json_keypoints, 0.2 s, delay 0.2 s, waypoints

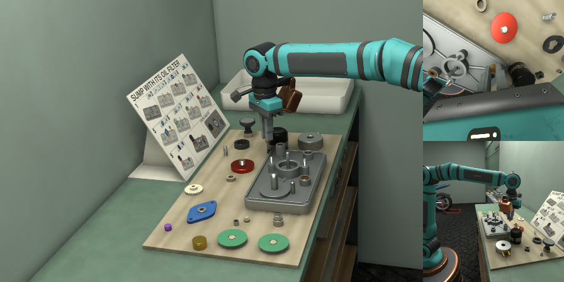R 641 -335 116, 0 0 -100, 63 -77 0, 12. Camera 385 1150 788, 25 -88 -41, -97 -23 -10
{"arm": {"points": [641.0, -335.9, 236.4, 631.3, -323.0, 116.4, 651.5, -347.7, 116.3]}}

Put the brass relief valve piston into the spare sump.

{"arm": {"points": [607.7, -349.2, 229.6, 601.1, -341.3, 109.6, 614.0, -357.1, 109.6]}}
